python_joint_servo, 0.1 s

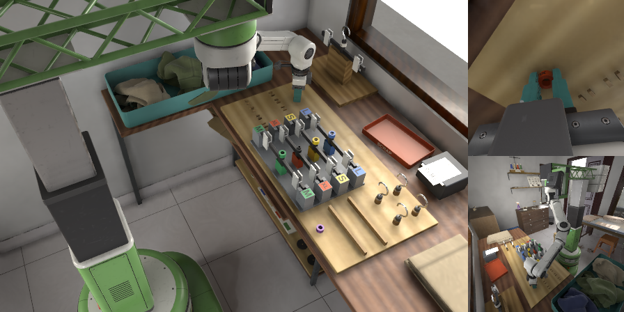R joints -70 64 101 53 -75 -67 46, 778 328 30, 0 0 -100, -56 -83 0, 21. Torso joints 558. Base. Camera -27 -802 1223, 28 60 -75, 90 -44 -2
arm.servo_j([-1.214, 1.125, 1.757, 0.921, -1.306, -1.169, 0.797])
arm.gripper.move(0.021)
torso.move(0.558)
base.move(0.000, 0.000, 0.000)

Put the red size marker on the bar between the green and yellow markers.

arm.servo_j([-1.218, 1.129, 1.757, 0.932, -1.305, -1.174, 0.790])
arm.gripper.move(0.000)
